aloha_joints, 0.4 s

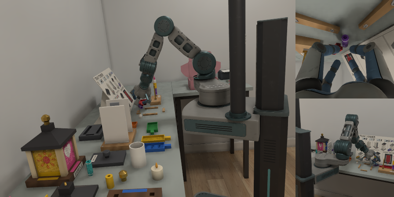R joints 59 -80 35 126 39 -7 10, 591 -199 55, 57 -45 -69, 82 24 51, 42, tips 0 -31 158, 31 0 158, 0 30 157, -31 0 158. Torso joints 575. Base. Camera -180 995 431, 49 -83 -25, -87 -48 -11
[1.034, -1.392, 0.614, 2.200, 0.677, -0.130, 0.179, 0.26, 0.000, -0.031, 0.158, 0.031, 0.000, 0.158, 0.000, 0.030, 0.157, -0.031, 0.000, 0.158, 0.575, 0.000, 0.000, 0.000]

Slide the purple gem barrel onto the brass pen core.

[1.023, -1.383, 0.697, 2.181, 0.684, -0.179, 0.222, 0.26, 0.000, -0.031, 0.158, 0.030, 0.000, 0.157, 0.000, 0.030, 0.158, -0.030, 0.000, 0.157, 0.575, 0.000, 0.000, 0.000]
